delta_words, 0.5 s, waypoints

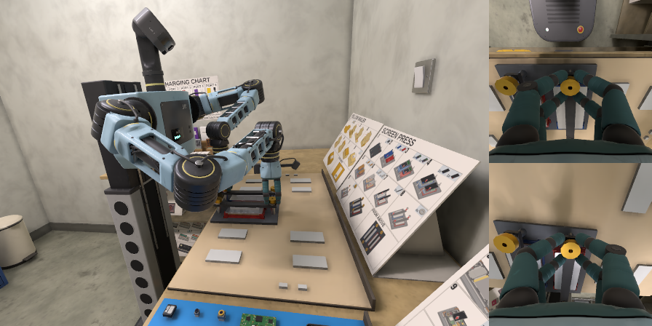R 63 336 671, 0 100 0, -9 0 -100, 14, tips 19 -15 131, 19 15 131, -19 15 131, -19 -15 131. L -104 337 802, 0 100 0, 21 0 98, 8, tips 19 12 130, 19 -12 130, -19 -12 130, -19 11 130. Base. Camera 410, -3 29 96, 100 9 0

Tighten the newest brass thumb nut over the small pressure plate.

R near 1 ccw 69 open 4t499498500i500502500m500502500r500498500 L right 1 ccw 69 open 2t499501500i500499500m500500500r500502500 B500500500
